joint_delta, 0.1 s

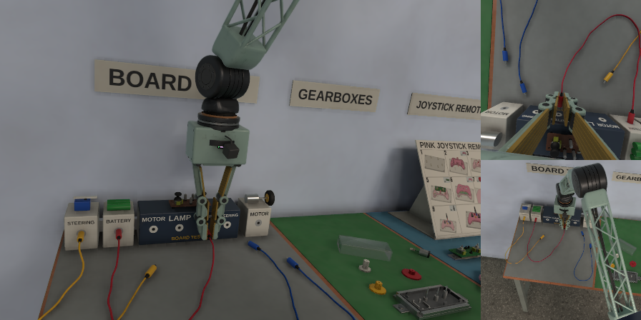R joints 64 49 97 0 34 27, 394 -736 59, 0 0 -100, 100 -2 0, 11. Torso joints 148. Base. Camera 603 -48 416, -35 -90 -25, -94 34 11

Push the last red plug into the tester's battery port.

R501502495496501496489 B500500500
